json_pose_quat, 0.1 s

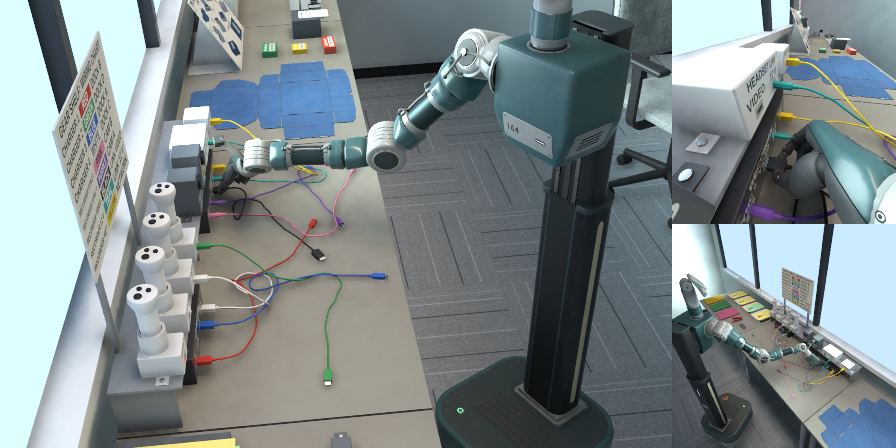R 464 -720 39, 47 -34 -81, -58 -82 0, 6, tips 14 32 124, 16 62 126, 6 45 62, -10 43 56, -22 42 51. Base. Camera 1167 1009 1168, -43 -70 -57, -83 55 -5
{"arm": {"position": [0.464, -0.720, 0.039], "rotation": [0.092, 0.907, -0.289, 0.291], "gripper": 0.006, "thumb": [0.014, 0.032, 0.124], "index": [0.016, 0.062, 0.126], "middle": [0.006, 0.045, 0.062], "ring": [-0.010, 0.043, 0.056], "little": [-0.022, 0.042, 0.051]}, "base": [0.000, 0.000, 0.000]}

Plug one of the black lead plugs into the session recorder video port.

{"arm": {"position": [0.469, -0.722, 0.040], "rotation": [0.095, 0.906, -0.293, 0.292], "gripper": 0.000, "thumb": [0.021, 0.061, 0.112], "index": [0.021, 0.031, 0.111], "middle": [0.006, 0.045, 0.063], "ring": [-0.011, 0.043, 0.055]}}
